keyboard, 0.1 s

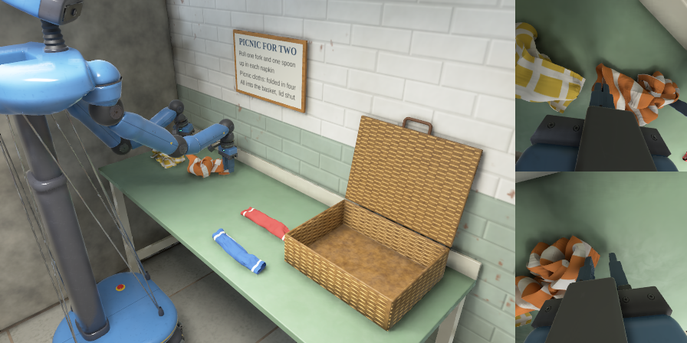R -170 917 1769, -1 100 0, 66 0 -75, 30. L -384 849 1915, 14 98 15, 90 -7 -43, 2. Base. Camera 1772, -1 47 88, 100 3 0

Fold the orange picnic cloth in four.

L> a6 r11 s3 i2 e1 l1 z2
